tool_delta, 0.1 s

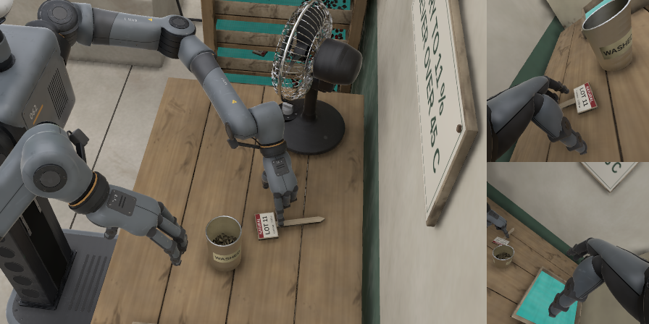R -167 828 511, 0 100 0, 99 0 -13, 96, tips 17 -13 122, 29 106 124, 6 107 125, -18 107 121. L 73 1200 840, 0 100 0, -38 0 92, 70, tips 17 12 122, 29 -105 124, 6 -44 75, -13 -40 67. Camera 1242, 0 78 63, 100 1 0

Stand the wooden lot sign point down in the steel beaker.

R500500500 L502493501500500501482t500487502i499516500m500500500r500500500
